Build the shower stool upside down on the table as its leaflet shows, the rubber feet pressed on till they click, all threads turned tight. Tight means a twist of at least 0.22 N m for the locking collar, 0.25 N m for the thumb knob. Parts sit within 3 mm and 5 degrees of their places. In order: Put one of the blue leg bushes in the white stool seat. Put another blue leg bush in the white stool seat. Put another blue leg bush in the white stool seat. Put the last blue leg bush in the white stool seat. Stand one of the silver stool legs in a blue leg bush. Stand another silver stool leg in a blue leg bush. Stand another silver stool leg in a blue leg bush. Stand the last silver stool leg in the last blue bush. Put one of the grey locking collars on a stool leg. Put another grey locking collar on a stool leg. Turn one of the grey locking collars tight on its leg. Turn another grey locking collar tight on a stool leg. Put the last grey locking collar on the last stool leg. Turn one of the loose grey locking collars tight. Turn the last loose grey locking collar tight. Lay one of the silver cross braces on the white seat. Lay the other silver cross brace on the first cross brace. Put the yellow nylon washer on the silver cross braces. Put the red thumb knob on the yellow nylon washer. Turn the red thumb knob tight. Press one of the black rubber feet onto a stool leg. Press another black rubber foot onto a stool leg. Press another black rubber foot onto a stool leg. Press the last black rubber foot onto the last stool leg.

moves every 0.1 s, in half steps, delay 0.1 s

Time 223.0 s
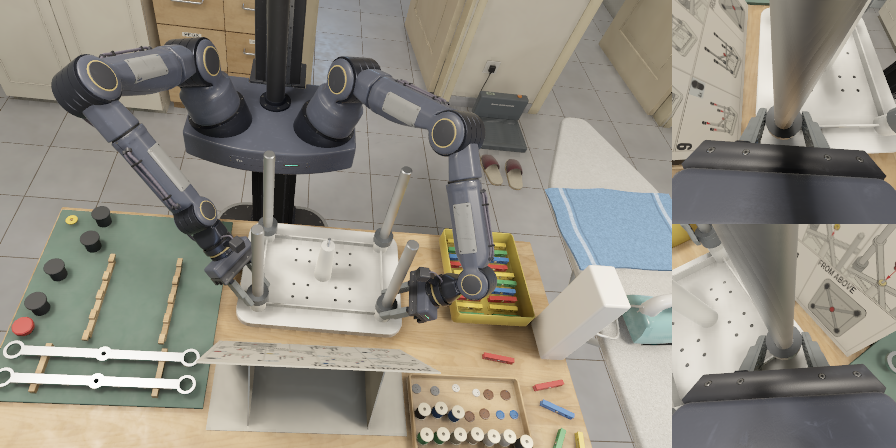C552 R488747383559570460444500417050e405650432 L560747383430570512516499599050e584661441

R498498500500506500500 L496498500498508500500
R500498502500480500500 L496498500498482500500
R502500504500448498500 L498498498498450500500
R504500506500424498500 L500498496498424500500
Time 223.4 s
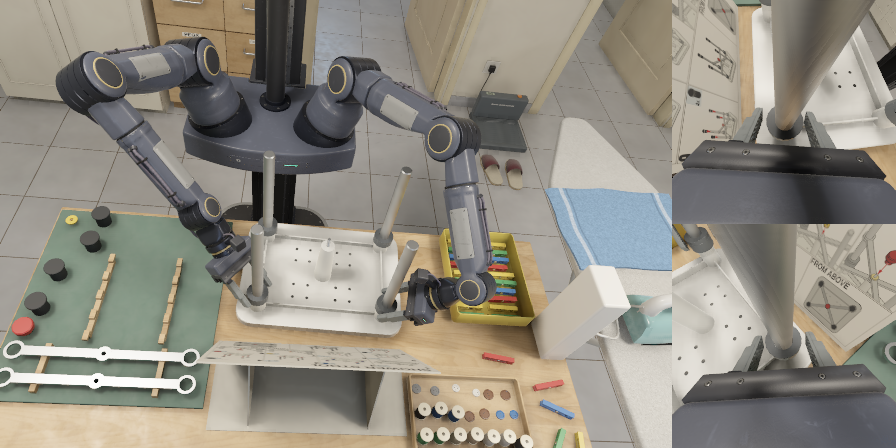C552 R488747383559571461445500417061e407647432 L560747383430570511516500599061e583663439

R498498506500406500500e468572487 L500498496500404500500e534418567
R498498508500400500500 L500498494500400500500
R498498508500400500500 L504498496500398500500
R496500510500404500486 L506498496500404500487
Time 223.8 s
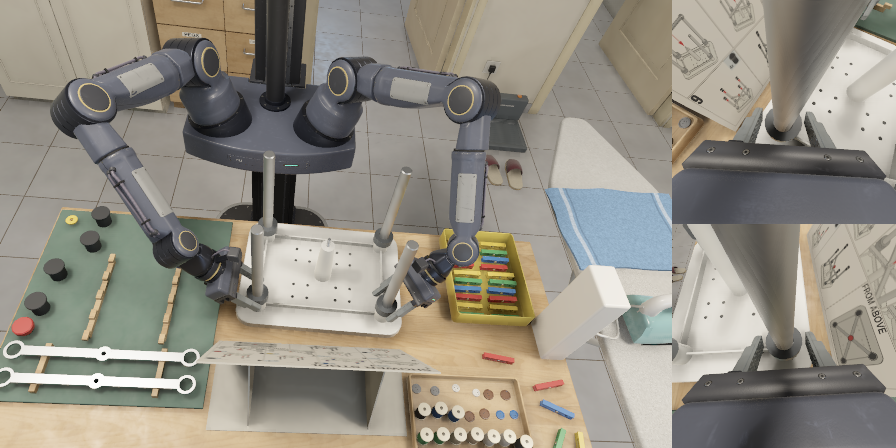C552 R488747384570571506509500400061e401661429 L560747381438570465450500587061e590648452

R498496510500420500500 L506498502500420498500
R498498508502446500500 L506500504500446498500
hold
R500500504500504500500 L496500504500504500500
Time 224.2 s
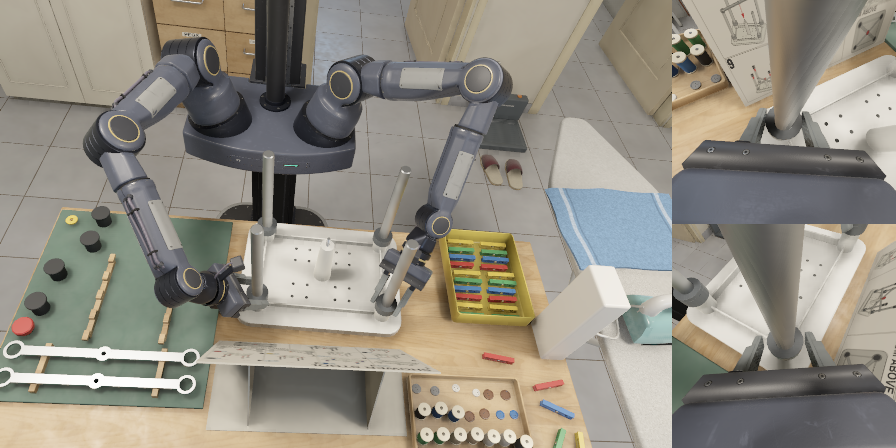C552 R488747385559571540556500417052e414673423 L561747381464571439414500551050e599645464

R500500502500530500500 L496500500500530500497
R500500500500552500500 L494500502500554500497
R500500498500570500496 L494498502500572500500
R500500498500584500500 L494500502500586500500e464530435
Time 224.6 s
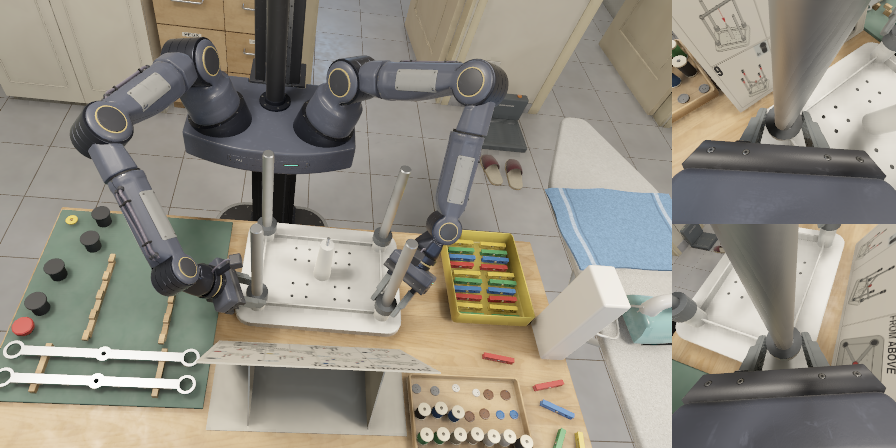C552 R488747384567571523533500406049e408670425 L560747381449570450430500572049e594643460

R500500498500590500500 L496500504500592498500
R500500498500590500500 L498500506498592498500
R498500498500582500500 L498500506498586498500
R498500500502574500511 L500500504498576498511
